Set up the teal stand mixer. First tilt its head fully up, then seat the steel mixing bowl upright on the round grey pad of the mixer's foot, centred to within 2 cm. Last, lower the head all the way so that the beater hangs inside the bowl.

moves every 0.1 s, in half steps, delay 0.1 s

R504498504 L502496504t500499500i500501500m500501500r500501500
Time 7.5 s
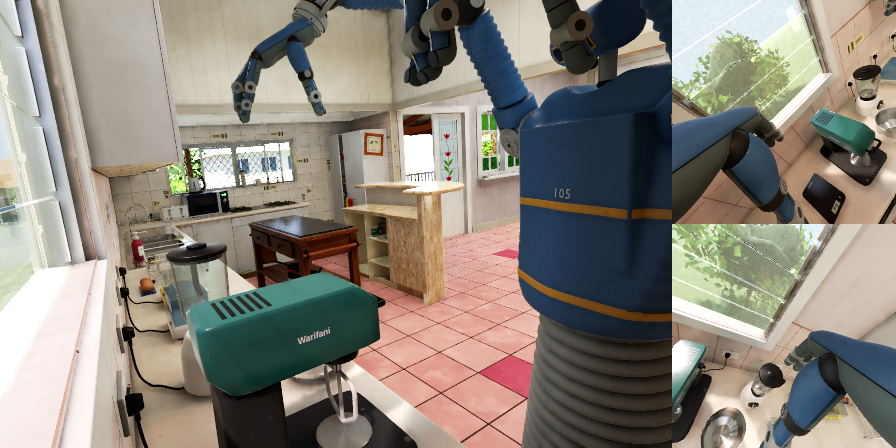C510 R468467485500600500402500481154t526483696i537667699m507668700r478668694e602400535 L545478351500600500598500519154t527517696i537333698m507332700r478331694e640393439

L500500506498500500500t500491502i500509501m500509500r500509500
L495506512494502500500t500488501i500513501m500512500r500512500
L486522523486504499500t500484501i500514501m500512500r500512500
L476536536476506498500t500488500i500512500m500512500r500512500
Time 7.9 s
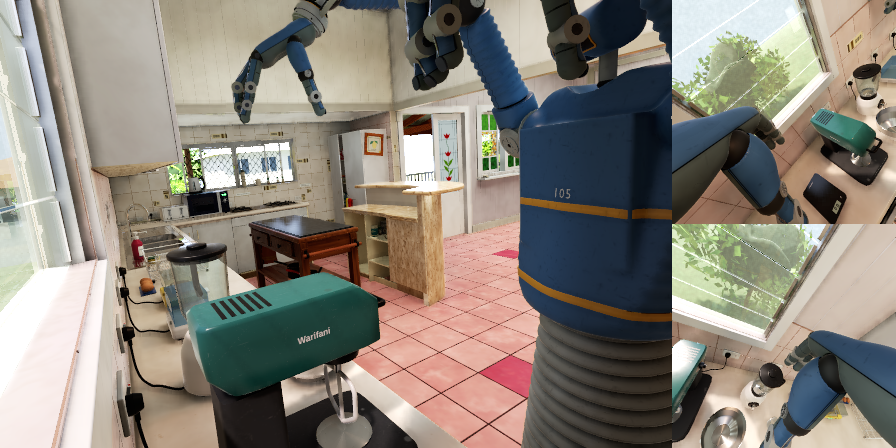C510 R468467484500600500402500481154t526483696i537667699m507668700r478668694e602400535 L544480352500600497598500518132t527504698i537347700m507344699r478344694e639394441

L465554550468508496500t500488500i500511500m500512500r500512500e489516549
L458568563462512497500t500488500i500511500m500512500r500512500e508506536
L453580571460516499500t500488500i500511500m500512500r500512500e521494513
L453586577462520501500t500489500i500511500m500512500r500512500e520490495
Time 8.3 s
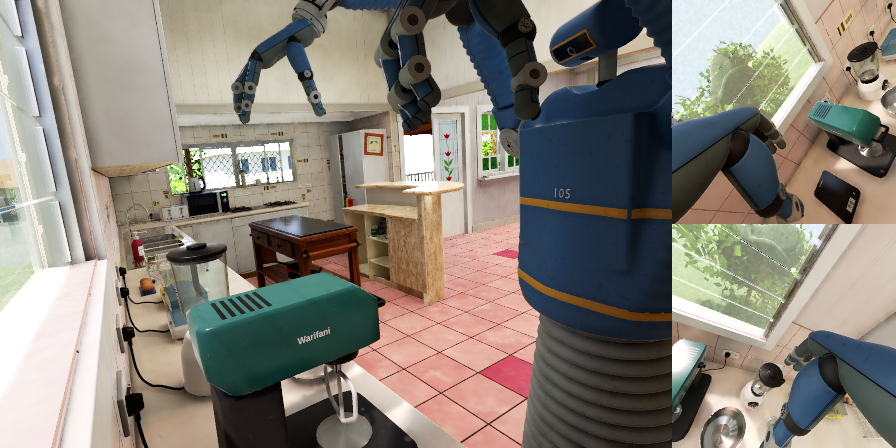C510 R468467485500600500402500481154t526483696i537667699m507668700r478668694e602400535 L535494362502596472599501511098t527487698i537364700m507362700r478361694e642395450

L453588581466524502500t500490500i500511500m500512500r500512500e512486471
L456590585470528504500t500491500i500512500m500512500r500512500e499488456
L460590585478530505500t500491500i500512500m500512500r500512500e491486428
L464590587484530507500t500491500i500512500m500512500r500512500e485482393
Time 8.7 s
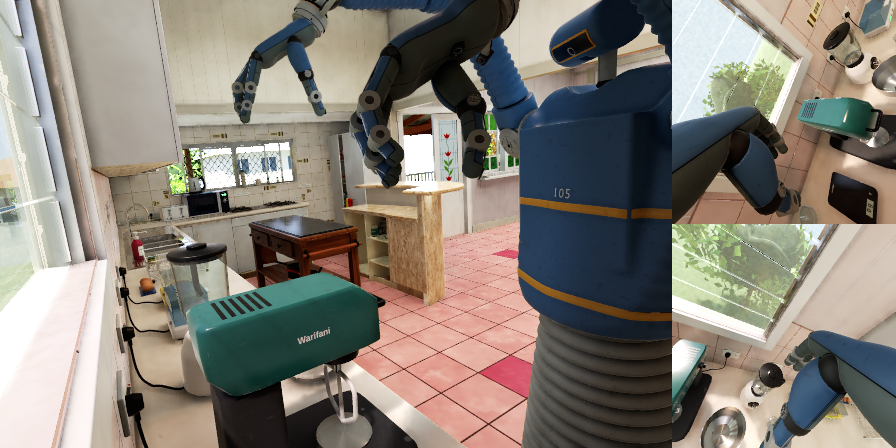C510 R468467485500600500402500481154t526483696i537667699m507668700r478668694e602400534 L527509374496589455600502497074t527476698i537377700m507376700r478375694e644393447

L472586584495530508500t500491500i500513500m500512500r500512500e482480347
R504496500 L477578582501528510500t500491500i500513500m500512500r500512500e478486313
L483572579509528511500t500490500i500506500m500512500r500511500e474500287
L489566575515526513500t500490500i500506500m500505500r500505500e469518278
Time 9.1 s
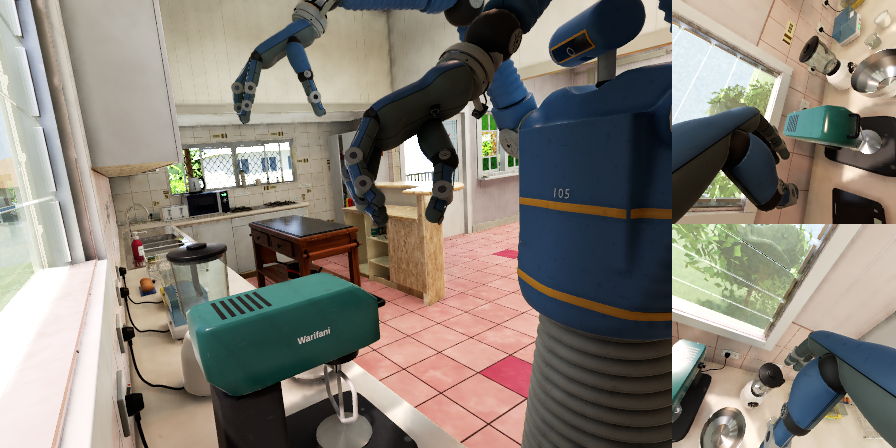C510 R468467485500600500402500481154t526483696i537667699m507668700r478668694e602400535 L521526390483587454597508479045t527463698i537392700m507393700r478392694e642390422

L494556563519522515500t500499500i500502500r500504500
L496552560521520517500t500492498i500508498m500503499
L500552558523516518500t500495500i500501500m500502500
L502552558525514520500t500496500
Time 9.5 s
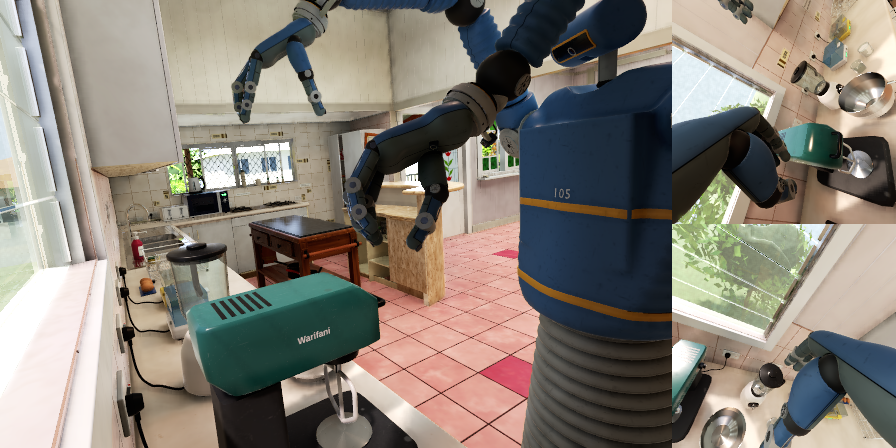C510 R468467484500600500402500481154t526483696i537667699m507668700r478668694e602400535 L519536401469589466593521470034t527456698i537397699m507395699r478395694e638397388

L506552556528512524500i500499500
L510554557530510528500t500488497i500507498m500504499
L512556555530506532500t499499500i500499500m500501500
L511556551528504534500m500499500
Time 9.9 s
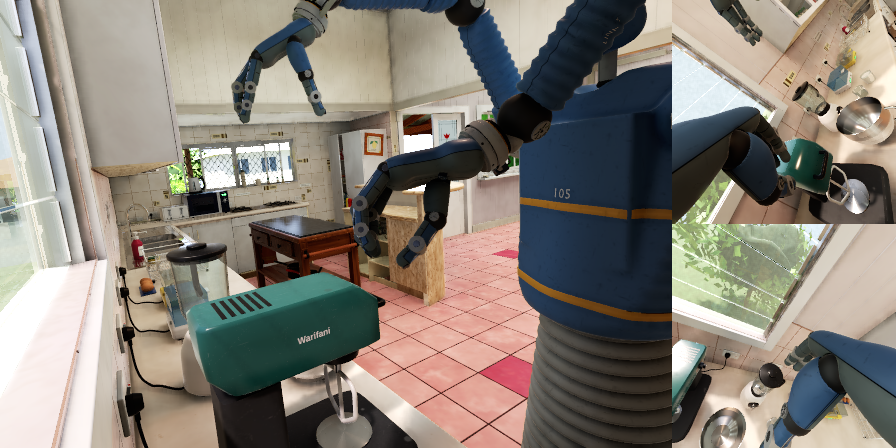C510 R468467484500600500402500481154t526483696i537667699m507668700r478668694e602400535 L519545412451585482586542470028t527451697i537398699m507397699r478395694e630417359

L511554545526500536500
L511550541523498537500m500499500e421662433
L511548537519494537500
L510546533515492539500
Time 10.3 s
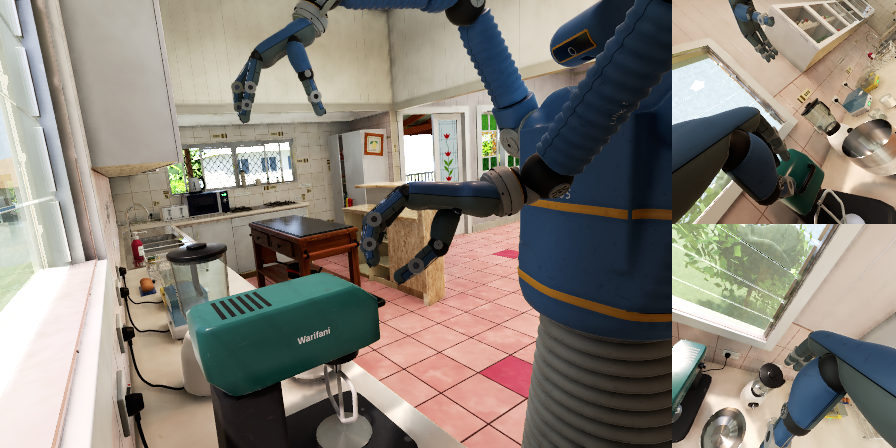C510 R468467484500600500402500481154t526483696i537667699m507668700r478668694e602400535 L520552419435575490575562478034t526455698i537395700m507395699r478395694e616444346

L510546531513490539500
L508546528509486540500
L504544524507484538500
L501542522503482538500
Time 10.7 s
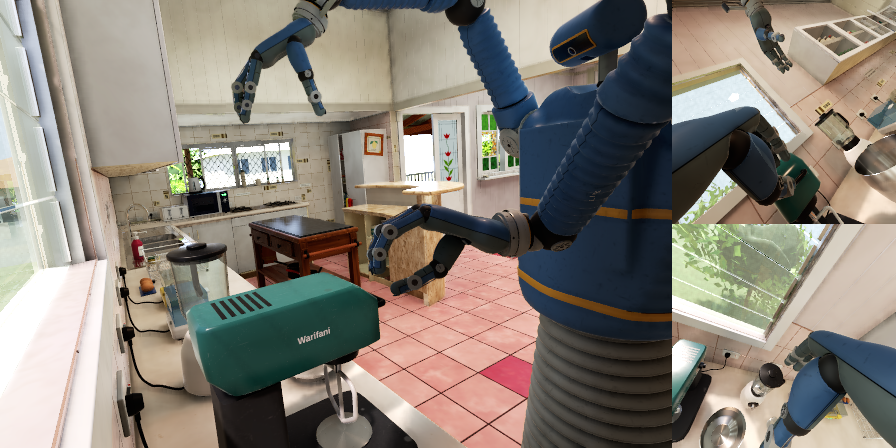C510 R468467484500600500402500481154t526483696i537667699m507668700r478668694e602400535 L520559423419557488558580488034t526455698i537395700m507395699r478395694e599470351

L501538520502480536500
L503530516502482528500e451614553
Re476516496 L501522514501484522500e478608526
L501516510499486518500e509620489
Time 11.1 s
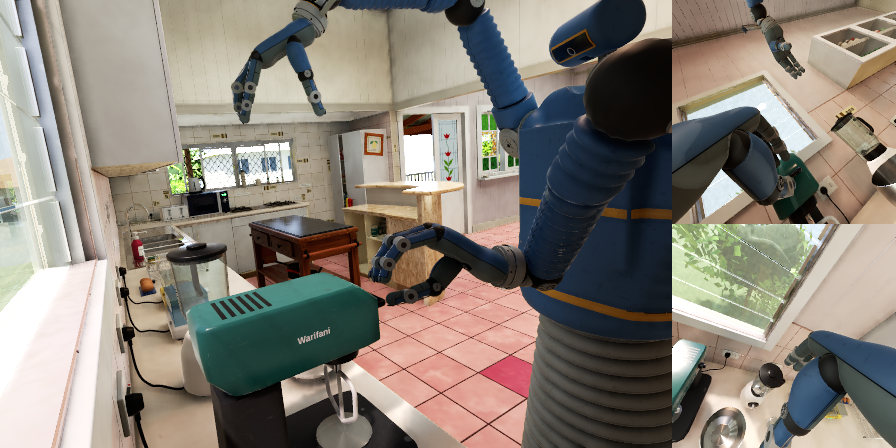C510 R468467485500600500402500481154t526483696i537667699m507668700r478668694e603399534 L519564425411541479542590496034t526455698i537395700m507395699r478395694e589492360

L499516510501486518500e534646466
L498514506503486520500e551662460
L498514504503484520500e556658470
L498512502505484520500e555648488
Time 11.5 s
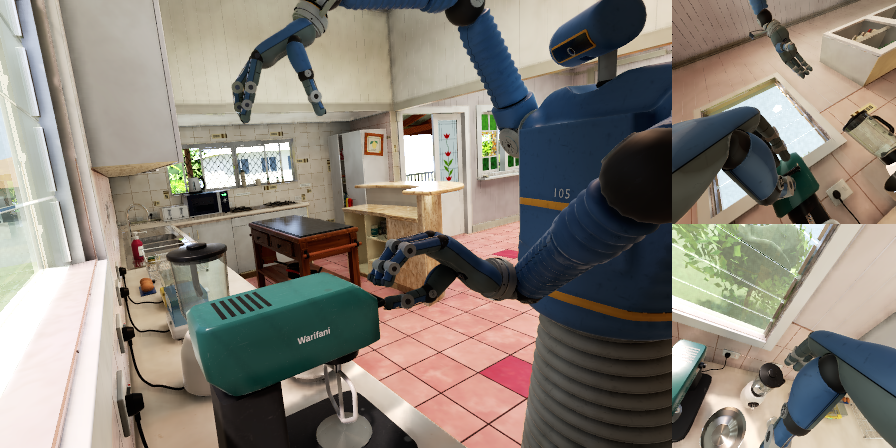C510 R468467485500600500402500481154t526483696i537667699m507668700r478668694e603400535 L519566426410532469533594501034t526455698i537395700m507395699r478395694e596520356

L496510504507482520500e552638502
L496506504507484518500e545614511
L498502504505490512500e533580512
L500498502503496508500
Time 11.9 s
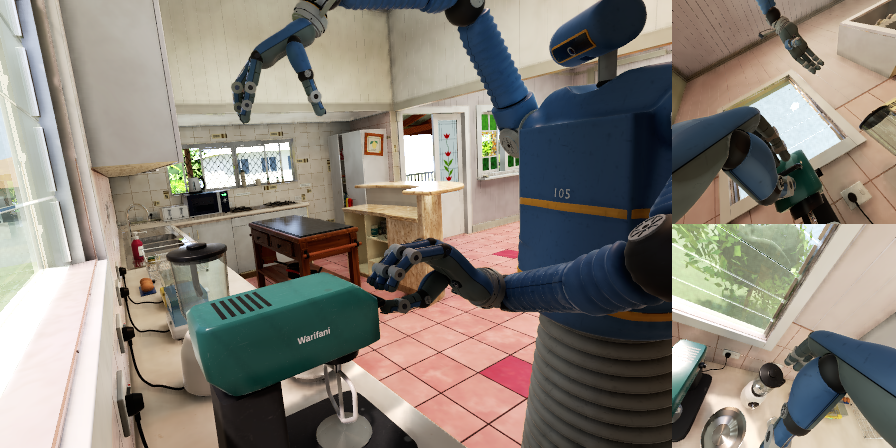C510 R468467484500600500402500481154t526483696i537667699m507668700r478668694e602400535 L518568426412525460523597509034t526455698i537395700m507395699r478395694e604541358

L502498502
hold
hold
hold
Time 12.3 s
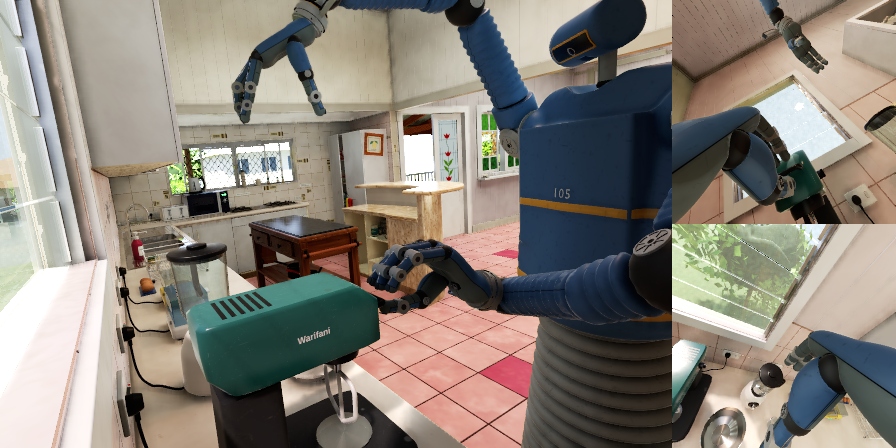C510 R468467484500600500402500481154t526483696i537667699m507668700r478668694e602400535 L518568426411524460522597509034t526455698i537395700m507395699r478395694e604542358

L502496504500500500500
Rt500501500i500499500m500499500r500499500 Li500501500r500501500
R504502506t500509502i500491501m500491500r500491500 L498496500t500496500i500505500m500505500r500505500e506510500
R504510506498498500500t500512502i500487501m500488500r500488500 L494498496e514514495
R507526508498494502500t500516501i500487500m500488500r500488500 L485498491t500499500i501500500m500499500r500503500e521520491
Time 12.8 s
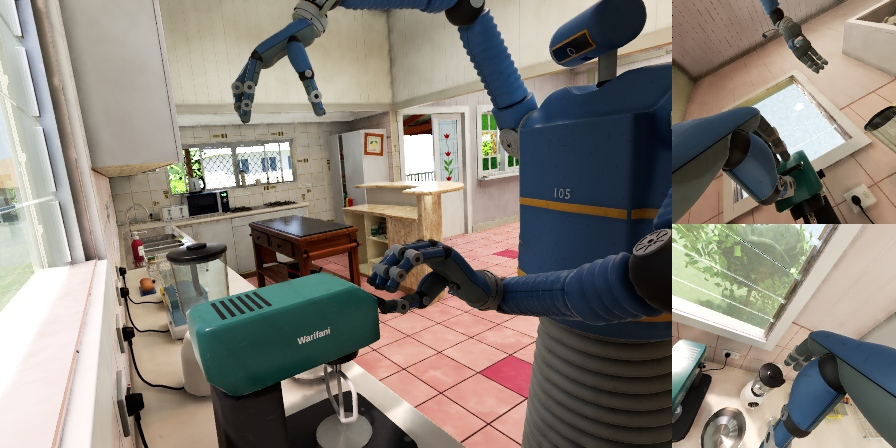C510 R468467485500600500402500481147t527488698i537660700m507662700r478662694e602400535 L517568426412524460522597510029t526453698i537398700m507398699r478398694e605544357

R507542512496492502500t500511500i500488500m500488500r500488500 L479496487t501492498i500504499m500501499r500505500e527524486
R507564518496488504500t500509499i500488500m500488500r500488500 L477496486t500497500i500504500m500504500e527524486
R509582521494482504500t500511500i500487500m500488500r500488500 L481498487m500504500r500505500e523520488
R512594523492476507500t500512500i500488500m500488500r500488500 L487496493t500500501i500503500m500504500r500505500e514512495
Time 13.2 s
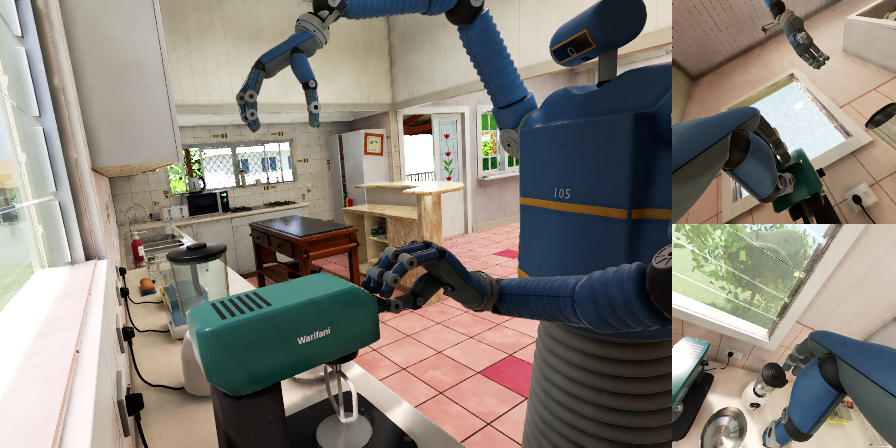C510 R469477486498600499403498475115t527504698i537643700m507646700r478646694e603398541 L513568423412524459522597510020t527448697i537402699m507401699r478403694e610548355

R512600525490474507500t500512500i500488500m500488500r500488500 Lt500497500i500505500m500504500r500505500
R512602525488472507500t500510500i500488500m500488500r500488500 Lt500496500m500504500r500505500
R510602525488470507500t500509500i500488500m500488500r500488500 Lt500496500i500504500m500504500r500505500
R510602523488468507500t500510500i500488500m500488500r500488500 Lt500497500i500505500m500504500r500505500
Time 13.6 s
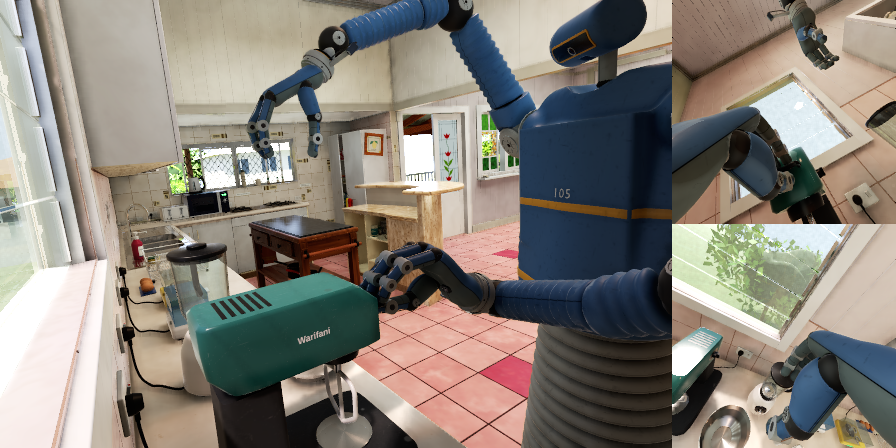C510 R470495490494600493409492459084t527518698i537627700m507631700r478631694e597399558 L512568422412524460522597510013t527445698i537407700m507406699r478409694e611548354

R510600523489466509500t500509500i500488500m500488500r500488500 Lt500496500i500505500m500504500r500505500
R509598521488466507500t500509500i500488500m500488500r500488500 L502490502502500500500t500496500i500505500m500504500
R509594521486466507500t500509500i500495500m500488500r500488500 L500480500504500496500t500501500i500500499m500504500r500500499e506502496
R509592519486466507500t500510500i500495500m500495500r500495500 L494456496507500489500m500504501e517504485
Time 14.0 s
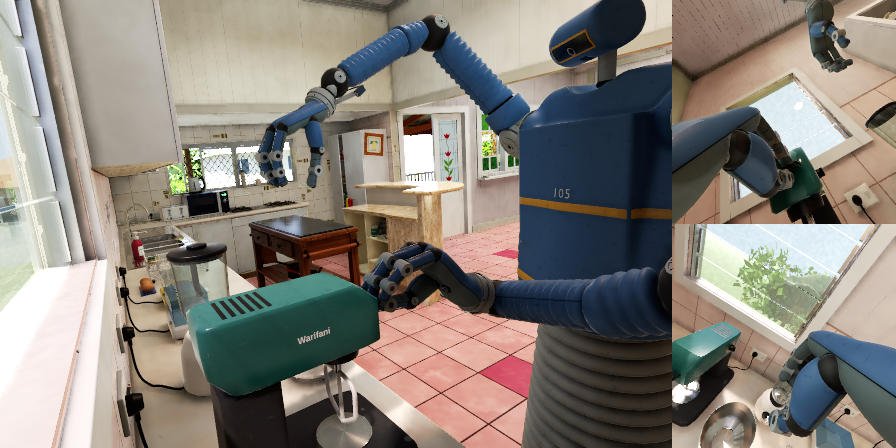C510 R471514493491599486421484441057t527530698i537612700m507615700r478615694e584411581 L512567422412525460522597510007t527444698i537411700m507411699r478414694e611548354

R507592520486466507500t500510500i500497500m500495500r500496500 L487428491511500483500i500498500m500504500r500499500e522500476
R507590520486466507500t500503499i500496499m500498499 L479402483515500479500t501486497i500503500m500500499e510474469
R507590520486466507500t501512497i500491498m500493498 L468384476516500477500t503470492i500511497m500501498r500502499e494448468
R507592520487466509500t500502500i500499500m500499500 L458374471518500475500t504458487i499517494m500504497r500504498e482430469
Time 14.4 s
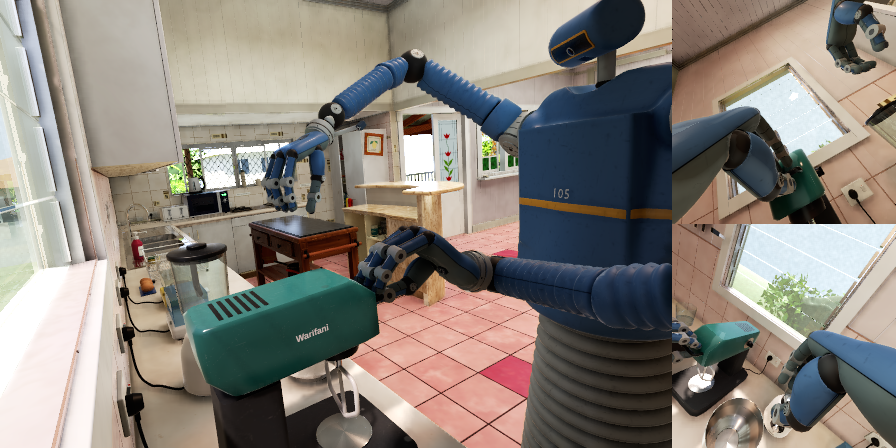C510 R472531495490597477437476426042t527539698i537607699m507608699r478609694e573434604 L509557421416539462535592517013t526452700i537411700m507415698r478413694e614545349

R505594520487468509500t500511498i500496499m500498499e445676582 L452380469520500473500t504460486i499519492m500506497e478424473
R503596520484468507500t499497501i500504501m500502501e454666559 L448382467520500475500e477424480
R505596518484468507500e458654537 L445386464518500475500i499516493m501506497e477424482
R505600518485466509500i500504501e463644518 L441394462518500475500e477428487
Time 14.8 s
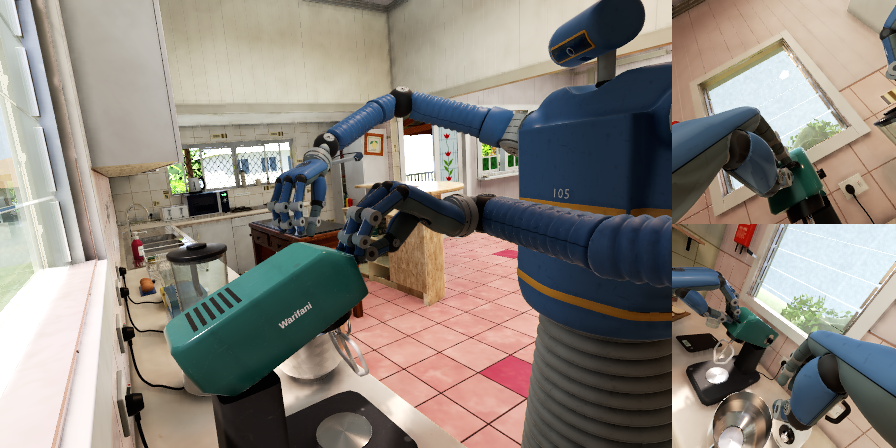C510 R473550498491594467458467416037t526544697i537606699m507607699r478609694e565460617 L499536415427561469554579530000t527440697i537414698m507416697r478415692e610531345

R505604516487468509500t500498501e464644504 L439402460518500477500e477432491
R505606516487468509500 L443408464517500479500t503470489e478428493
R505606514488470507500 L446420466515500483500e480430495
R507606512490474507500 L454432471513500487500e482446501
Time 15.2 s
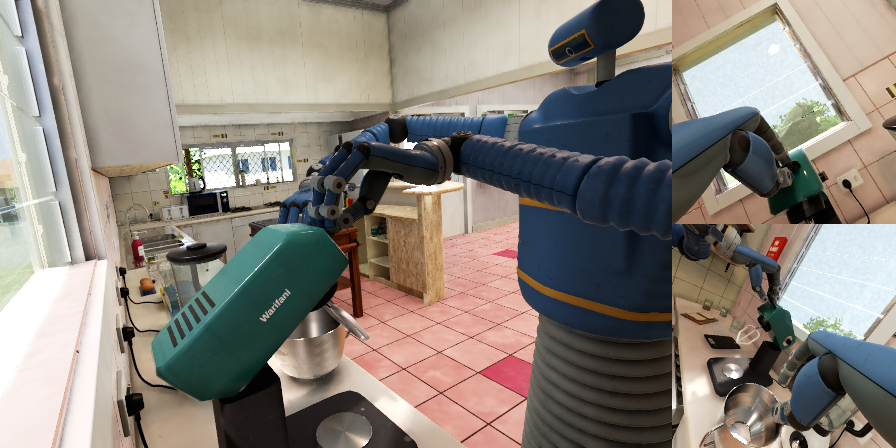C510 R473569500494591459479459411040t526542698i537608699m507607699r478609694e561484618 L487523408440576476567565537000t526440697i536414698m508416697r478415692e606517343

R507604510490476507500 L464444476511500491500
R509594507492480505500 L473454482508500493500
R506580506494486504500 L479460485506500496500
R504556502498492504500 L483464487504500498500
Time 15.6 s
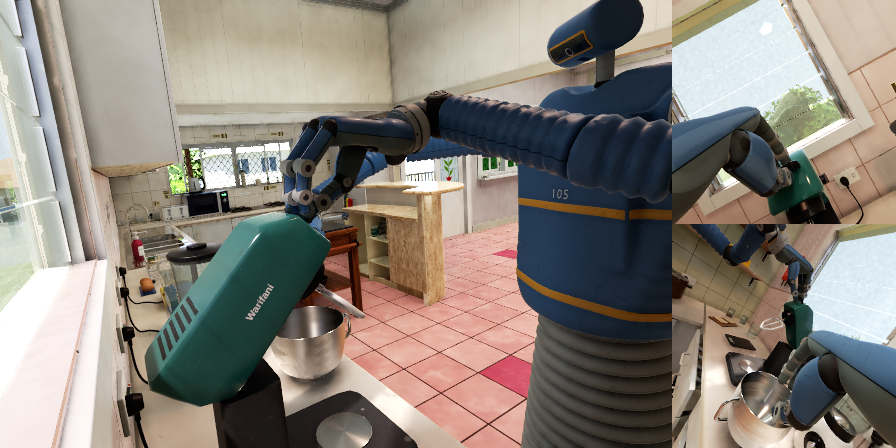C510 R474586501497589454492454412040t526542698i537608699m507607699r478609694e558501614 L481518404446582480571557541000t526440697i536414699m508416697r478415693e604511344

R506538502500494502500 L489466491504500498500
R506516500 L496470496
R504504502 L502474500t504469488i500516494m500506498
L504476502500500504500
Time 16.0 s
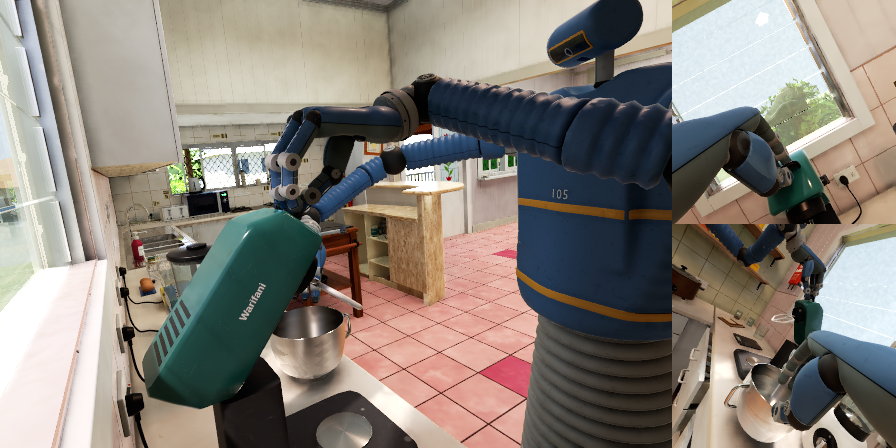C510 R474593501498588453496453412040t526542698i537608699m507607699r478609694e557505611 L478516402449584482574553542000t526440697i536414699m508416698r478415693e603508344

hold
hold
R504498500
hold
hold
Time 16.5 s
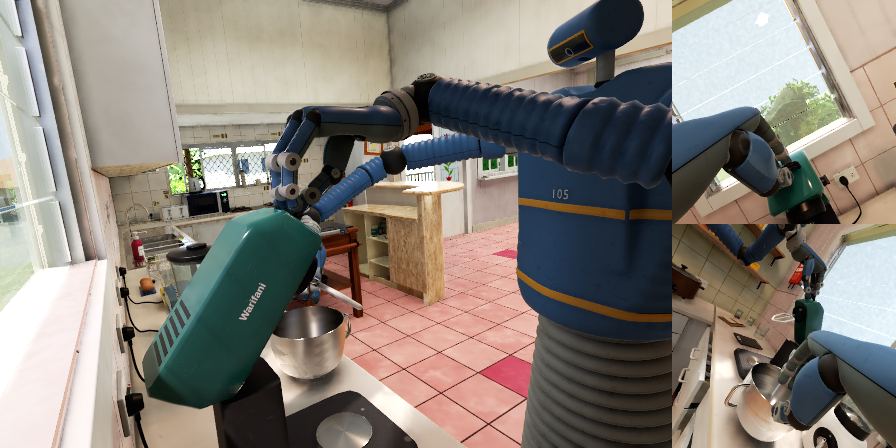C510 R474593501498588453495453412040t526542698i537608699m507607699r478609694e557504611 L478515402448584482573554542000t527441698i536414699m507416698r478415692e603509344

R506494502
hold
R506494502
hold
hold
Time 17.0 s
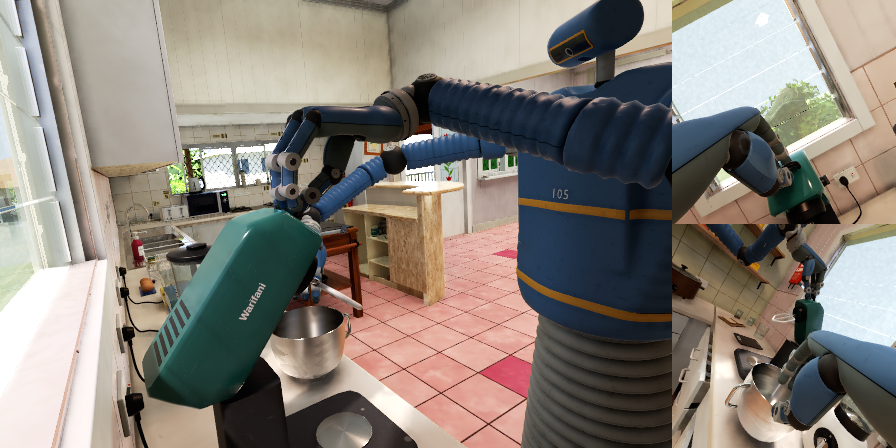C510 R474593501498588453495453412040t526542698i537608699m507607699r478609694e557504611 L478515402448584482573554542000t527441698i536414699m507416698r478415692e603509344

R504504500
R504516500
R502536500
R502552500
R504560502
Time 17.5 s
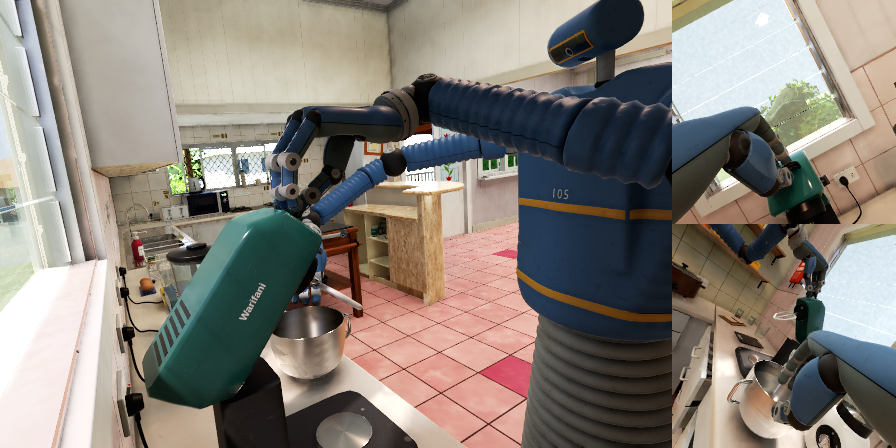C510 R474600501499588453496453412040t526542698i537608699m507607699r478609694e556508609 L478515402448584482573554542000t526441698i536414699m507416698r478415692e603509344

R504556502t500505500i500497500m500496500r500496500
R504548504t500511500i500489500m500490500r500489500
R504538504t501508498i500497499m500498499r500494500
R504530504t500502500i500499500m500498500
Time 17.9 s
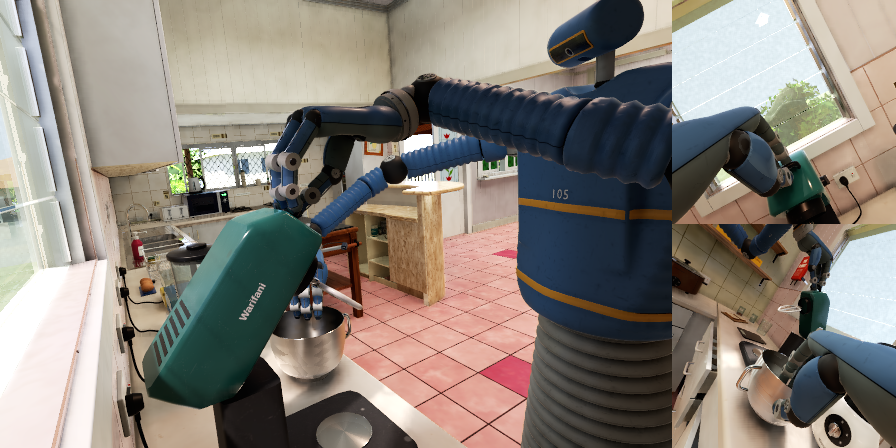C510 R474609501498588453496453412024t527551697i537601699m507602699r478601694e556514606 L478515402448584482573554542000t527441698i536414699m507416698r478415692e603509344

R504522504t500499500i500500501r500497500
R504512502t501512497i500491498m500495499
Rt500501500i500498500m500497500
Rt500502500i500498500m500499500
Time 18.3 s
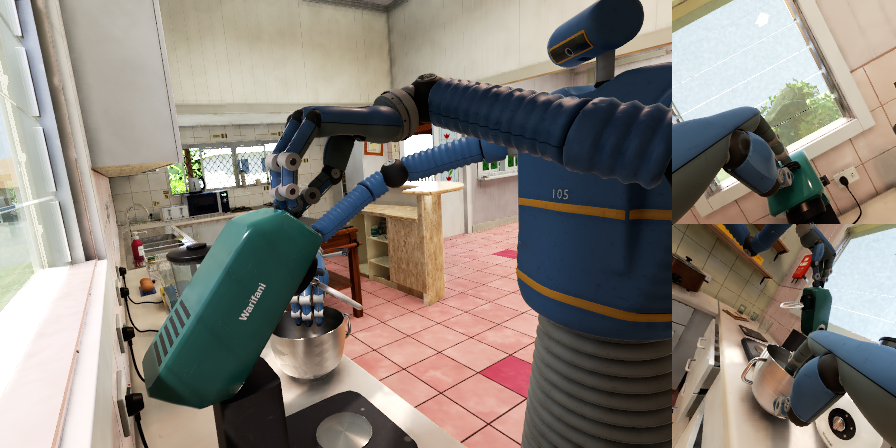C510 R474612502498588453495453412018t527555697i537598699m507599699r478598694e556517605 L478515402448584482573554542000t526441698i536414699m507416698r478415692e603509344

Rt500508498i500495499m500498499r500498500
R504496502t502523493i500486496m500494498r500497500
Rt499495502i500499501m500498501r500497500
Ri500507502m500498502r500499499
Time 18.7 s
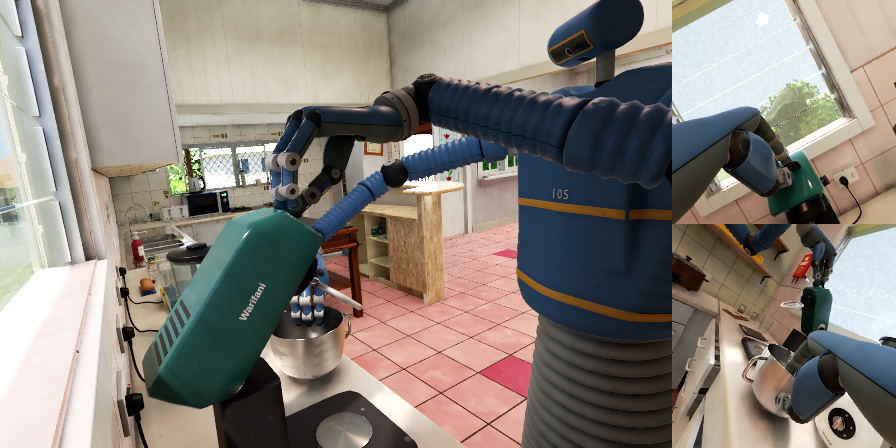C510 R474612502498588453495453412006t527561695i537592698m507595698r478597694e556516605 L478515402448584482573554542000t526441698i536414699m507416698r478415692e603509344

Rm500498502r500499499
Rm500495500
Rm500494500
Rm500494500
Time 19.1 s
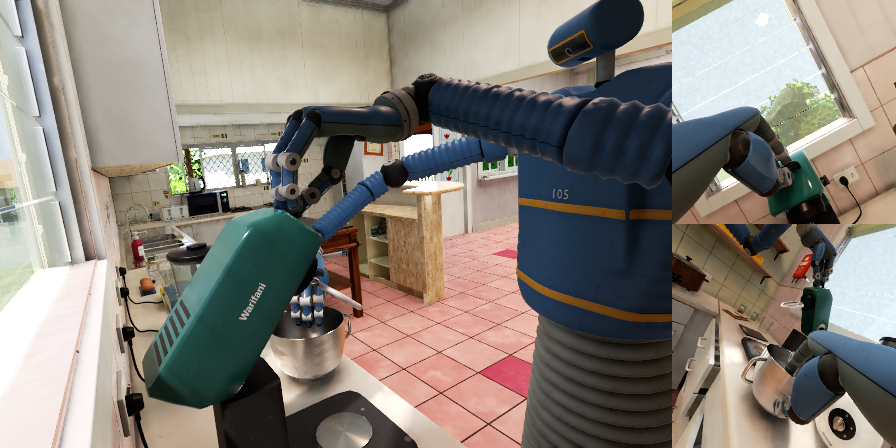C510 R474612502498588453496453412017t526551698i537598699m507591700r478597694e556516605 L478515402448584482573554542000t527441698i536414699m507416698r478415692e603509344

Rm500495500
Rt501506499i500499500m500499499
Rt502519495i500492498m500497498r500498499
Rt503529490i500485495m500494496r500496499
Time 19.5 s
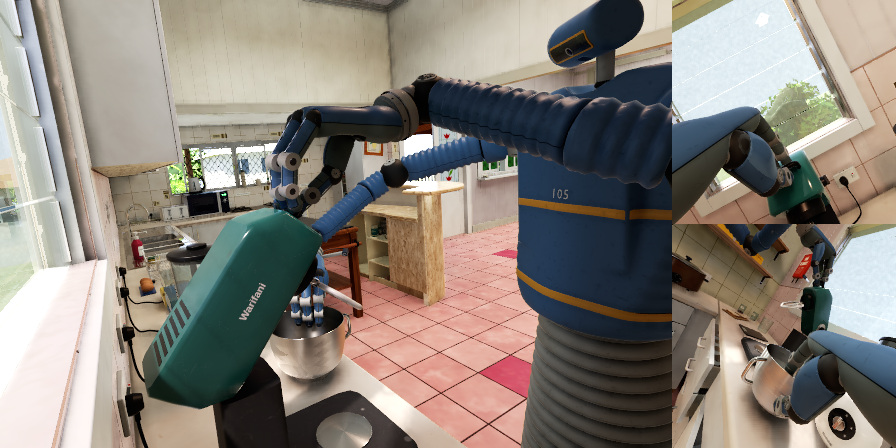C510 R474612502498588453495453412004t527560697i537593698m507587699r478597694e556516605 L478515402448584482573554542000t527441698i536414699m507416698r478415692e603509344

Rt503527490i500485495m500493497
Rm501492496r500495498
Rt501519493i499492497
R502488502t502522492i499490497
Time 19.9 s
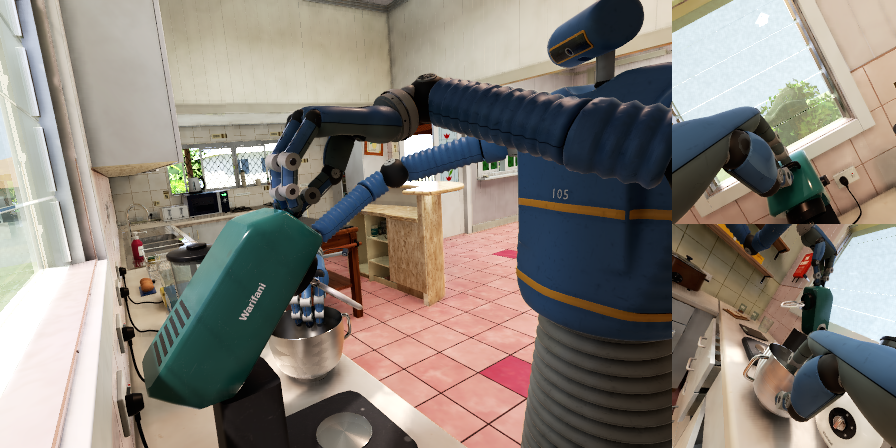C510 R474613502498589454496454411000t528562696i537591697m508586698r478595693e556516605 L478515402448584482573554542000t527441698i536414699m507416698r478415692e603509344

R502480502t502524491i499489496m500492496
R504468502i500488496m500491496
R504454500t501525491
R504440502496500502500
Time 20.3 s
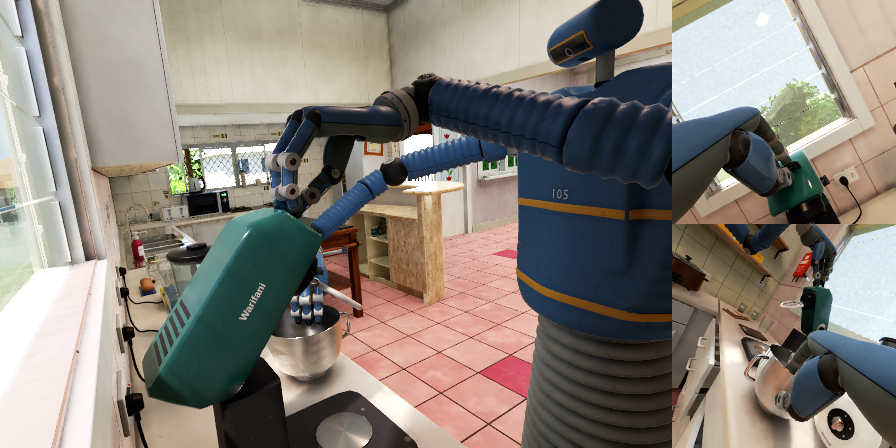C510 R474609502498589454495454411000t528562696i536591698m507585698r478594693e556513606 L478515402448584482573554542000t526441698i536414699m507416698r478415692e603509344

R504432504
R504432504
R504442502 L504478502
R504458502
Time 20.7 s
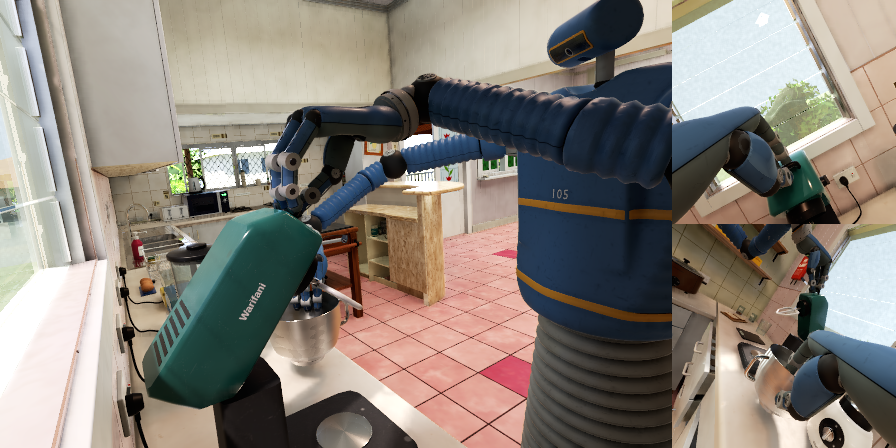C510 R474598502497589455495454411000t528563696i536592698m507585699r478594693e557507610 L478515402448584482573554542000t527440698i536414699m507416698r478415692e603509344

R502470500
R504482500
hold
R504492502494500500500
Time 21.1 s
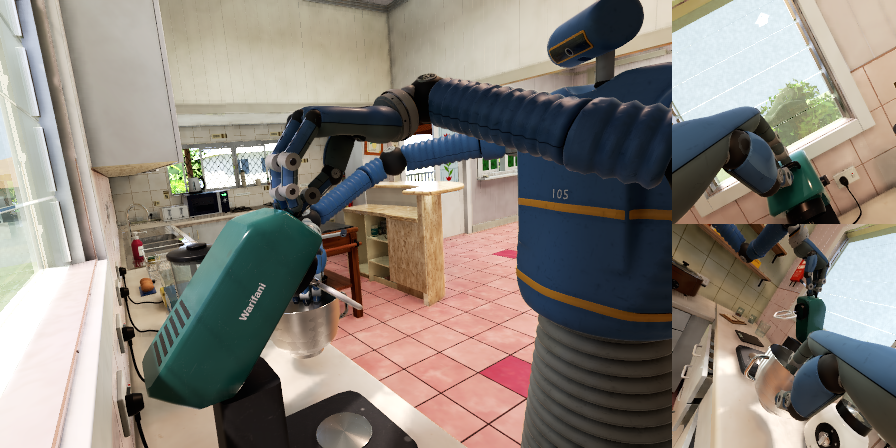C510 R474596502498589454495454411000t528563696i536592698m507585699r478594693e557505611 L478515402448584482573554542000t527441698i536414699m507416698r478415692e603509344

hold
hold
R504492500494500502500
hold
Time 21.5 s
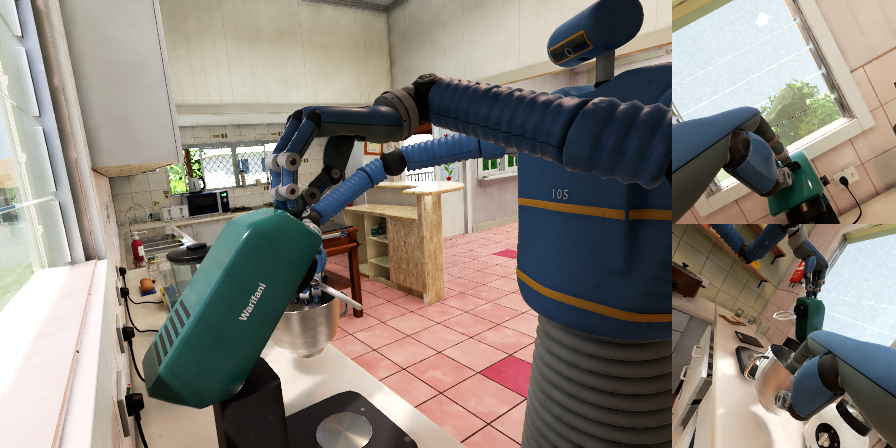C510 R474596502498588453495453412000t528563696i536592698m507585699r478594693e557506611 L478515402448584482573554542000t527441698i536414699m507416698r478415692e603509344

R506492496
R509492489t500524490i500487495m501491495r501498500
R512492473
R519492453496498500500
